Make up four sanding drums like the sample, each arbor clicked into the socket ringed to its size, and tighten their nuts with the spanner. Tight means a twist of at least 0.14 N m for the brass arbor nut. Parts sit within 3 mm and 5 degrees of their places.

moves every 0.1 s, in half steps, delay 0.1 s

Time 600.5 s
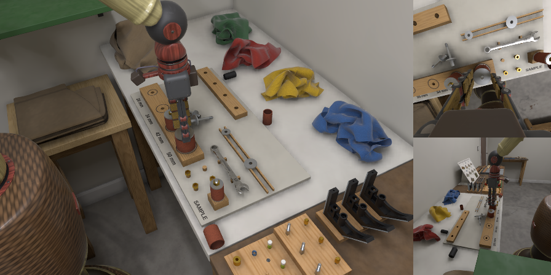C544 R473652419499600500521501402046e401512390

R500498498500500500511
hold
hold
hold
hold
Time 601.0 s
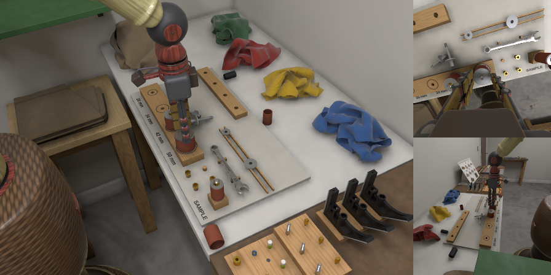C544 R474653419499600500521500402048e401512390

hold
hold
hold
R498484498500498500500
R498470494500492500466
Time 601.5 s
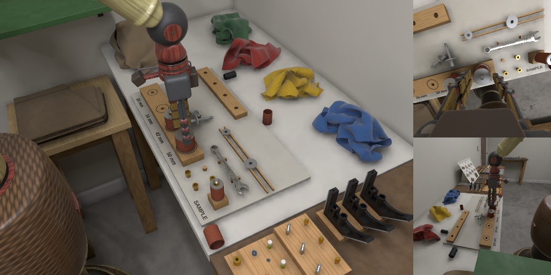C544 R474653419499600500521500402057e401512390

R500458480500468500500
R498460464500440500500
R500474454500420500500
R502496452498412500500
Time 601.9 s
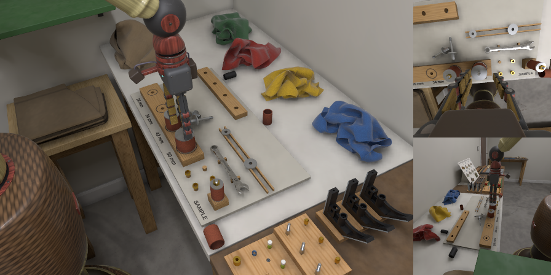C544 R474645414500600501550501413057e397509386

R502520450498408500500
R502538450498406498500
R502554452498412498500
R502560458498422498500
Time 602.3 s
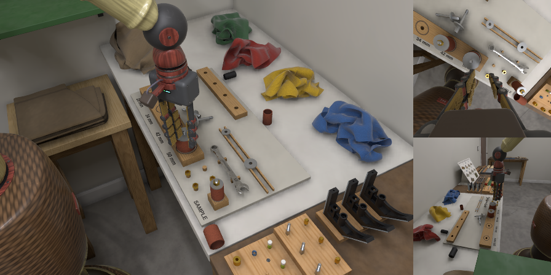C544 R474649405500600500590501456032e399510385

R500548470498442500500
R500528480500462500500
R500510490500482498500
hold
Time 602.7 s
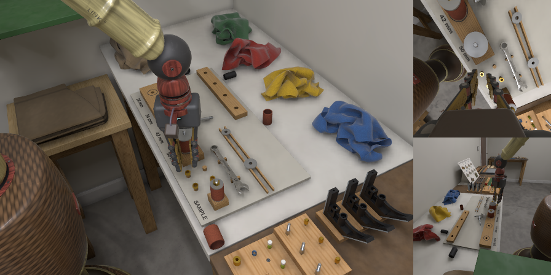C544 R475660399499600500600501499023e404514384

hold
hold
hold
hold
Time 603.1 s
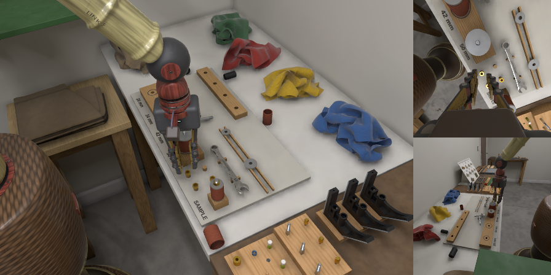C544 R475660398500600500600500501023e404514384

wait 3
R498502500500504500500
R498506500500510500500
R496514500500514500500
R496518498500514500500
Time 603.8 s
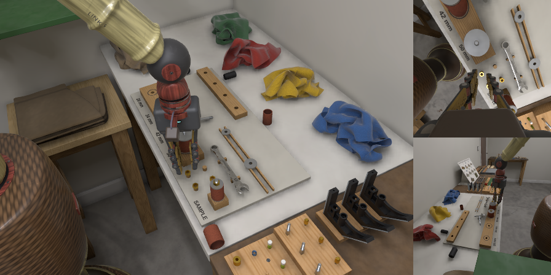C544 R475661398500600500600500498023e405514384

R496520498
R500516498500504500500
hold
R498500500
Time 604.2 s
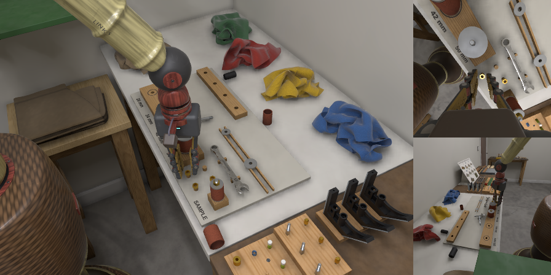C544 R475666398499600500600501491023e408517384

hold
R498498500500500500485
Re496508500
hold
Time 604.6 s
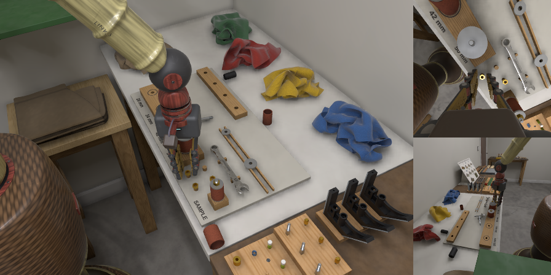C544 R474666399500600500600500491023e408517385

R498496498
hold
hold
hold
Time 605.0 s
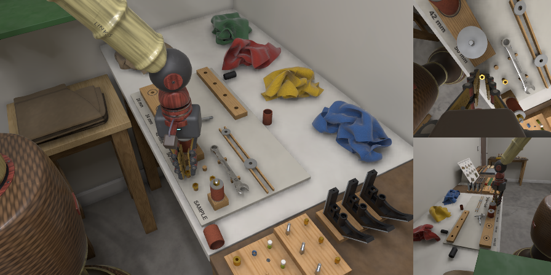C544 R474666398499600500600501491012e407517384

hold
R498496498500500498496
hold
hold
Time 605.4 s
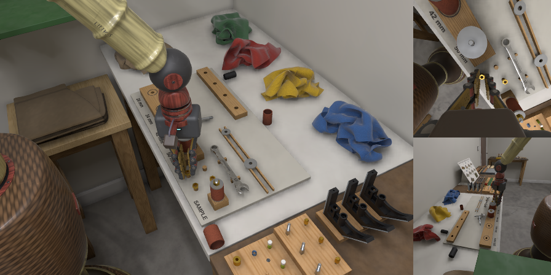C544 R475666398500600500600500491011e407517384

R500498500
R500498500
hold
hold
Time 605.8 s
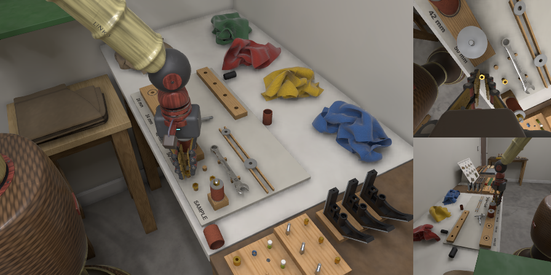C544 R475666398500600500600500491011e407517384

hold
hold
R498486498
R498472500500496500500
R498454508500480500500
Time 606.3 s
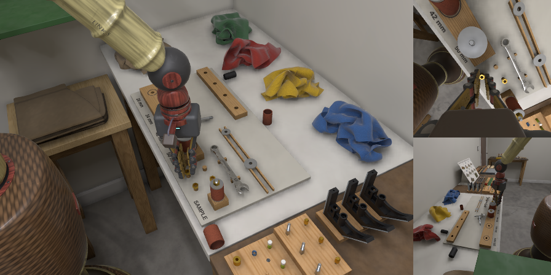C544 R475664398500600500600500491011e406517384

R494446516500460502500
R496446524500440502500
R496454530500424502500
R496462534500416500500
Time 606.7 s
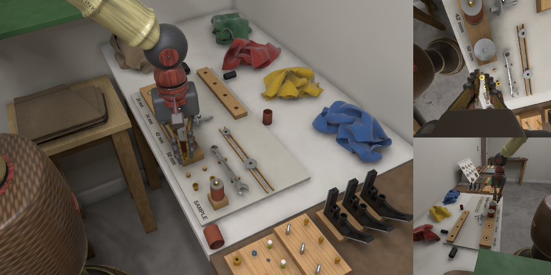C544 R474653403500600500595500533011e400511385

R498464536500414500500
R496468534500414500500e490496510
R498470534500414500500e492498508
R496476532500414500500e498498510
